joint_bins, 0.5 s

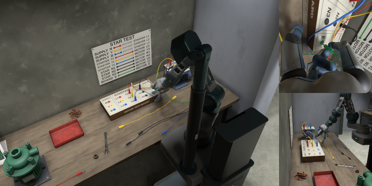R joints 60 -83 23 136 17 -18 53, 579 -62 867, 68 -1 -73, 62 -51 59, 53, tips 0 -96 156, 25 0 161, 0 -23 98, 4 0 144. Torso joints 570. Base. Camera -532 624 2006, 67 -32 -67, -49 -87 -7

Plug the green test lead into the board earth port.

126 133 141 122 129 120 126 85 128 128 128 128 128 128 128 128 128 128 128 128 128 128 128 128
